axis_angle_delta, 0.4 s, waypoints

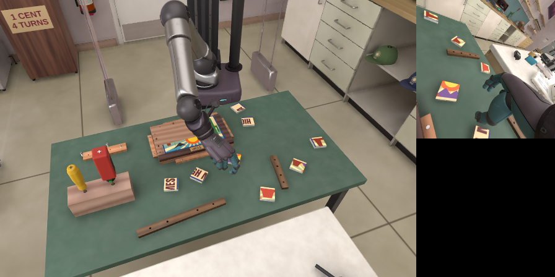R 611 59 911, 3 4 -100, 59 80 5, 58, tips 15 11 124, 24 83 125, 6 84 125, -10 40 66, -22 40 59. Base. Camera 1212 -4 1675, -69 1 -73, 2 100 0

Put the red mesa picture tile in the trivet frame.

position: 8.5 14.5 -1.6; rotation: -0.10 0.04 0.99 26.5; gripper: 5.8; thumb: 0.0 0.0 0.0; index: 0.0 0.1 0.0; middle: 0.0 0.1 0.0; ring: 0.0 0.0 0.0; little: 0.0 0.0 0.0
base: 0.0 0.0 0.0
